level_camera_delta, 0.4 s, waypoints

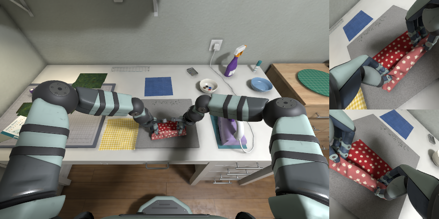R 77 652 365, -22 91 -36, -1 37 93, 14, tips 11 18 105, 18 45 106, 3 44 107, -11 39 103. L -42 649 352, 24 90 -36, 2 -38 -93, 0, tips 13 -31 104, 17 -41 105, 4 -38 105, -11 -38 102. Base. Head 0 52. Camera 811, 0 79 61, 100 0 0

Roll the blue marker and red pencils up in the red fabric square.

R499499498490500500487t503520495i498488495m501494497r500500500 L501499499490500499501t501488496i499508497m500504498r500500500 B500500500
